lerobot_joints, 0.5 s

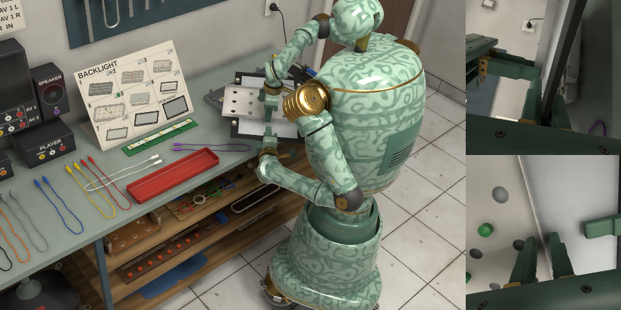R joints 105 -10 -101 98 117 -94 89, 348 123 132, 3 1 -100, -73 68 -2, 18. L joints -39 -3 15 134 123 -64 8, 300 163 114, 75 -66 0, 1 1 -100, 7. Torso joints 234. Base. Camera -701 1250 1314, 55 -50 -67, -63 -77 6
{"right_j1.pos": 104.8, "right_j2.pos": -10.5, "right_j3.pos": -100.9, "right_j4.pos": 97.7, "right_j5.pos": 116.7, "right_j6.pos": -93.9, "right_j7.pos": 89.5, "right_grip.pos": 16, "left_j1.pos": -39.4, "left_j2.pos": -3.0, "left_j3.pos": 14.9, "left_j4.pos": 134.2, "left_j5.pos": 122.5, "left_j6.pos": -64.2, "left_j7.pos": 8.0, "left_grip.pos": 6, "t1.pos": 234.0, "forward.pos": 0.0, "left.pos": 0.0, "turn_left.pos": 0.0}

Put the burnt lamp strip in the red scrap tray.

{"right_j1.pos": 109.0, "right_j2.pos": -4.5, "right_j3.pos": -95.8, "right_j4.pos": 98.3, "right_j5.pos": 124.1, "right_j6.pos": -99.0, "right_j7.pos": 80.2, "right_grip.pos": 28, "left_j1.pos": -39.0, "left_j2.pos": -3.0, "left_j3.pos": 15.2, "left_j4.pos": 133.5, "left_j5.pos": 124.6, "left_j6.pos": -64.8, "left_j7.pos": 7.0, "left_grip.pos": 0, "t1.pos": 233.4, "forward.pos": 0.0, "left.pos": 0.0, "turn_left.pos": 0.0}
